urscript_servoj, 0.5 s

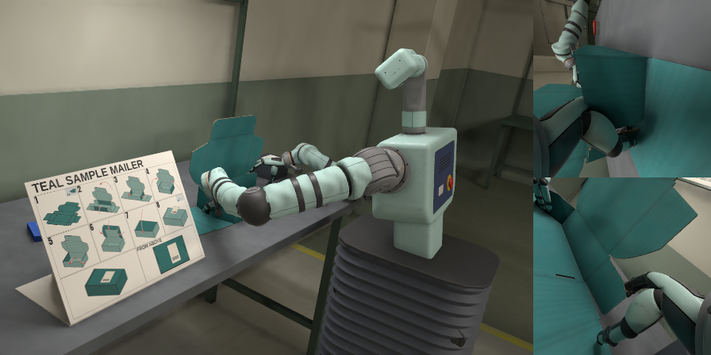R joints 38 24 -10 94 54 -61 9, 638 -150 821, 37 21 -91, 79 45 42, 70, tips 13 -2 104, 18 81 106, 3 81 105. L joints 56 58 -52 89 105 -40 -74, 615 183 796, 63 -6 -77, 10 99 0, 0, tips 13 -22 103, 17 -32 101, 4 -35 103. Torso joints 179. Base. Camera -279 1414 1441, 47 -82 -32, -84 -53 14
servoj([0.6624, 0.4227, -0.1703, 1.6475, 0.9338, -1.0602, 0.1539]) # right
rq_move(33) # right
set_thumb([0.013, -0.002, 0.104]) # right
set_index([0.018, 0.081, 0.106]) # right
set_middle([0.003, 0.081, 0.105]) # right
servoj([0.9804, 1.0118, -0.9025, 1.5493, 1.8246, -0.6990, -1.2981]) # left
rq_move(255) # left
set_thumb([0.013, -0.022, 0.103]) # left
set_index([0.017, -0.032, 0.101]) # left
set_middle([0.004, -0.035, 0.103]) # left
set_torso([0.179])
set_base([0.000, 0.000, 0.0000])

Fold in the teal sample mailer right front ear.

servoj([0.5346, 0.3542, -0.1872, 1.9073, 0.7772, -1.2539, 0.3878]) # right
set_thumb([0.013, -0.001, 0.105]) # right
set_index([0.018, 0.080, 0.105]) # right
set_middle([0.003, 0.080, 0.106]) # right
servoj([0.9649, 1.0076, -0.8989, 1.5476, 1.8120, -0.6777, -1.3132]) # left
set_thumb([0.021, -0.043, 0.096]) # left
set_index([0.015, -0.023, 0.096]) # left
set_middle([0.005, -0.022, 0.093]) # left
set_base([0.000, 0.000, -0.0004])
